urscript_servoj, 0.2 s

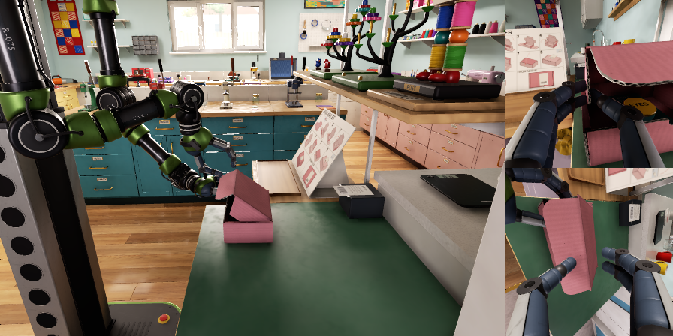R joints -34 -6 110 4 -101 32, 456 -7 194, 65 10 -75, 76 -2 65, 37, tips 0 -27 145, 12 27 147, -12 26 147. L joints -10 -8 52 131 -52 -67, 491 93 88, 99 -12 4, -11 -98 -16, 0, tips 0 6 144, 12 -9 146, -12 -8 145. Torso joints 795. Base. Camera 537 -865 514, 0 94 -35, 100 -1 -1
servoj([-0.5914, -0.1009, 1.9214, 0.0703, -1.7610, 0.5610]) # right
rq_move(181) # right
set_thumb([0.000, -0.027, 0.145]) # right
set_index([0.012, 0.027, 0.147]) # right
set_middle([-0.012, 0.026, 0.147]) # right
servoj([-0.1668, -0.1379, 0.9140, 2.2899, -0.9123, -1.1696]) # left
rq_move(255) # left
set_thumb([0.000, 0.006, 0.144]) # left
set_index([0.012, -0.009, 0.146]) # left
set_middle([-0.012, -0.008, 0.145]) # left
set_torso([0.795])
set_base([0.000, 0.000, 0.0000])

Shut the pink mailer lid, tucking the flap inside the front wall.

servoj([-0.6186, -0.0804, 1.9014, 0.0341, -1.7737, 0.5627]) # right
rq_move(180) # right
set_thumb([0.000, -0.026, 0.145]) # right
set_middle([-0.012, 0.027, 0.147]) # right
servoj([-0.1651, -0.1378, 0.9144, 2.2838, -0.9098, -1.1690]) # left
set_thumb([0.000, -0.011, 0.134]) # left
set_index([0.012, 0.015, 0.133]) # left
set_middle([-0.012, -0.005, 0.144]) # left
set_base([0.000, 0.000, 0.0006])
